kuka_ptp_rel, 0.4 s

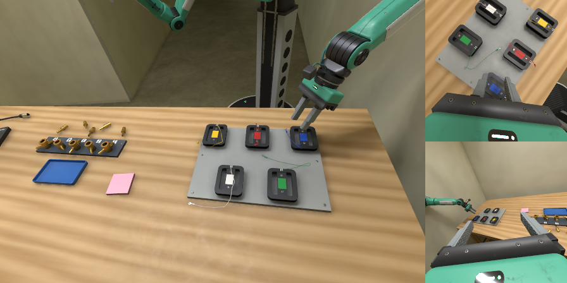R joints 25 29 7 114 -85 77 -26, 575 -232 405, 40 90 -16, 90 -42 -15, 110. L joints 57 87 -81 103 -94 40 168, 529 528 125, 42 -17 -89, -46 -89 -4, 38. Torso joints 718. Camera 1005 724 586, -40 -55 -74, -71 70 -13

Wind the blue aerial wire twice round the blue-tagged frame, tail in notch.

R: PTP_REL {A1 0.06, A2 0.03, A3 0.00, A4 0.07, A5 0.00, A6 0.01, A7 0.12}
L: PTP_REL {A1 9.75, A2 -6.43, A3 -0.89, A4 3.61, A5 -8.11, A6 13.08, A7 -7.84}
L: GRIP(60.1)
